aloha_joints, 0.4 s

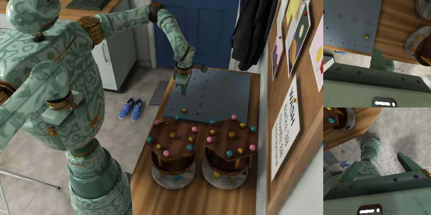R joints 118 54 -81 134 -102 124 -139, 274 -201 418, 0 0 -100, 0 -100 0, 110. L joints 93 57 -101 106 116 -96 84, 438 296 209, 0 1 -100, 12 -99 -1, 0. Torso joints 470. Base. Camera 744 -541 1016, -32 63 -71, 91 41 -5
[1.627, 1.000, -1.764, 1.844, 2.032, -1.675, 1.472, 0.00, 2.054, 0.945, -1.421, 2.343, -1.775, 2.161, -2.429, 1.00, 0.470, 0.000, 0.000, 0.000]

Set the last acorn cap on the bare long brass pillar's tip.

[1.469, 1.046, -1.769, 1.791, 1.865, -1.519, 1.350, 0.33, 2.054, 0.944, -1.421, 2.343, -1.775, 2.162, -2.428, 1.00, 0.470, 0.000, 0.000, 0.000]
